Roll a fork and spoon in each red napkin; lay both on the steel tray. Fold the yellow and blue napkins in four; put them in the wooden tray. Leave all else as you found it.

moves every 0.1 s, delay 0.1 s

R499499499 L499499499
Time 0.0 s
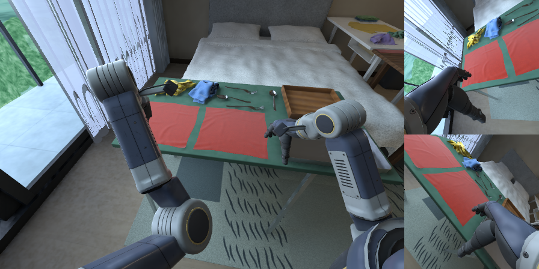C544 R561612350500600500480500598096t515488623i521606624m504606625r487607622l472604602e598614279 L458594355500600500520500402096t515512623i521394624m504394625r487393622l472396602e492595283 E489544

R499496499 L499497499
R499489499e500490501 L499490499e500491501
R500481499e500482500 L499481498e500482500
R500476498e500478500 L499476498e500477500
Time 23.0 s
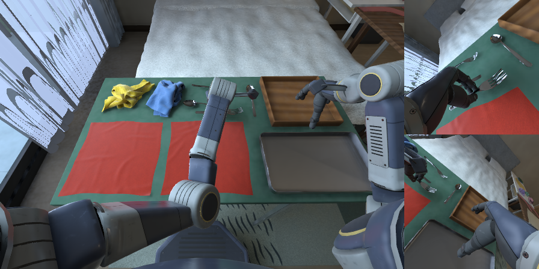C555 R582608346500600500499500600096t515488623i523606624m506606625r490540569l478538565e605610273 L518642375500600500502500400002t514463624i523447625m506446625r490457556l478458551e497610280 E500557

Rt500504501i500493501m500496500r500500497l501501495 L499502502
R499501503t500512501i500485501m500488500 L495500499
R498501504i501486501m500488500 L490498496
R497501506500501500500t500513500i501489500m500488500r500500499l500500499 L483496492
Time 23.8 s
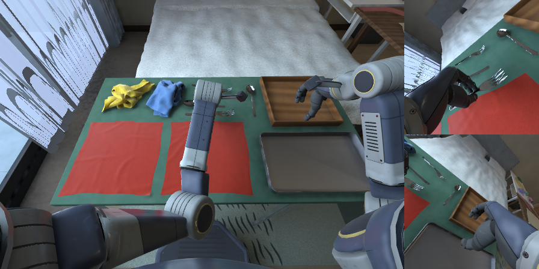C555 R580609350500600500500500600052t515513624i524579626m506582625r490540566l479539560e605609276 L504637367500600501502501400002t514463624i523447625m506446625r490457556l478458551e493616274 E500557

R485503519t500510500i500487500m500488500 L465495486
R479504524500502500500t500509500i500494500m500488500 L464498488499500501500
R475505528500503500500t500509500i500495500m500495500 L463500489
R473505530500503500500t500503500m500495500 L463501489
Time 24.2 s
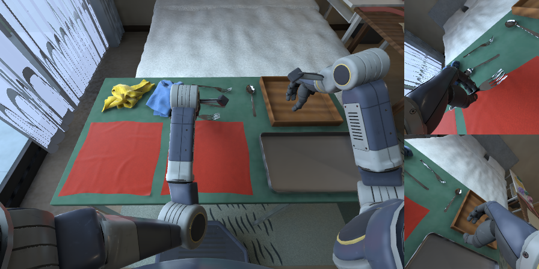C555 R572610359500600500504500600028t515525624i524568626m506568625r490540566l479539560e602607284 L489635360500600500502500400002t514463624i523447625m506446625r490457556l478458551e488621270 E500557

R473505530500503500500t500503500 L463501488
R473505529t500503499i500497499m500497499 L463500488
R473506529500502500500t501511497i499494498m500494498r500500498l500500498e493492518 L463500489e485511486
R473506530500503500500t500501500i500501500m501500500r500501500l500499500 L463501489e485510487
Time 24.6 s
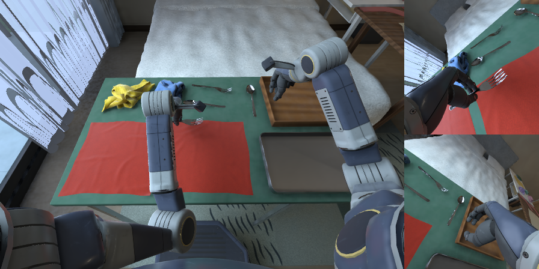C555 R561612371500600499508501600018t515530623i524563625m506564625r490540566l479539559e597603296 L473634354500600500502500400002t514463624i523447625m506446625r490457556l478458551e483625268 E500557

R473506530501503500500i500502501m500502501r500500501 L463501489e484510488
R472507530501503500500m500503501r500500501l500500501 L463502491
R472507530 L465503492
R472509529500502500500 L469504494
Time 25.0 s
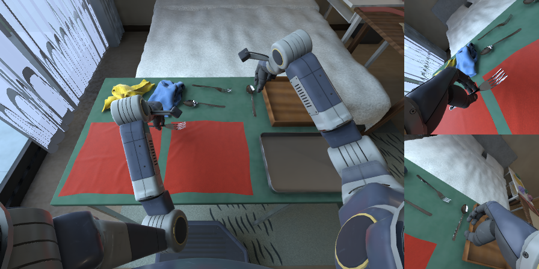C555 R549614383500600500512500599021t515529624i524565626m506565625r490540566l478539560e589599306 L458634348500600500502500400002t514463624i523447625m506446625r490457556l478458551e478627267 E500557

R473512528500503500500 L472505497
R472513528500503500500l501500500 L473506499
R472513528501503500500 L473507499
R472513529501502500500 L473507499
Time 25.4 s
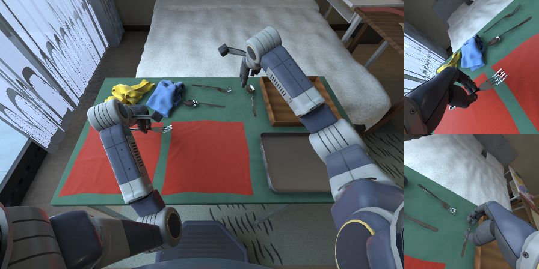C556 R537619394500600499516500599022t515528624i524565626m506565625r490540566l479539560e578595314 L446636346500600500502500400002t514463624i523447625m506446625r490457556l478458551e474628268 E500557

R472514529500502500500 L473507498e492504496
R472513529500502500500 L474507498
R472514529501503500500 L474506499
R472515530501503500500 L473506499
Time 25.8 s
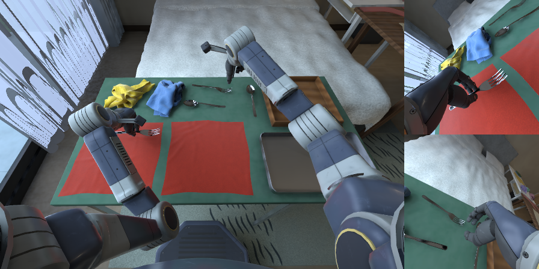C556 R525624405500600500520500598022t515528624i524565626m506565625r490540566l479539560e565590320 L435638344500600500502500400002t514463624i523447625m506446625r490457556l478458551e472628271 E500557

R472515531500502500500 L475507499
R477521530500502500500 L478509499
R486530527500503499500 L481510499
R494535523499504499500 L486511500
